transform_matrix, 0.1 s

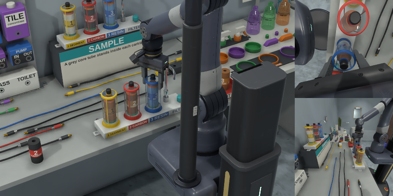R 334 36 944, 0 0 -100, 90 43 0, 57. Base. Camera -965 821 1949, 70 -41 -58, -52 -86 -2
matrix: -0.435 0.901 -0.003 0.334 0.901 0.435 0.002 0.036 0.003 -0.002 -1.000 0.944; gripper: 0.057
base: 0.000 0.000 0.000

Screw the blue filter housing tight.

matrix: 0.039 0.999 -0.001 0.335 0.999 -0.039 0.002 0.035 0.002 -0.002 -1.000 0.944; gripper: 0.047
